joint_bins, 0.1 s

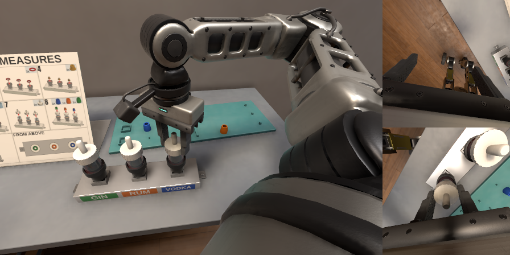R joints 110 67 -95 136 104 -93 -33, 299 -227 1013, 1 0 -100, 98 21 1, 44. L joints 140 40 -122 83 -54 98 -145, 452 251 1179, 0 0 -100, 0 -100 0, 110. Torso joints 402. Base. Head -47 41. Camera 97 -62 1284, 51 -56 -65, -74 -68 0

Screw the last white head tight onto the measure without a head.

127 128 128 127 129 128 173 92 128 128 128 128 128 128 128 255 128 128 128 128 128 128
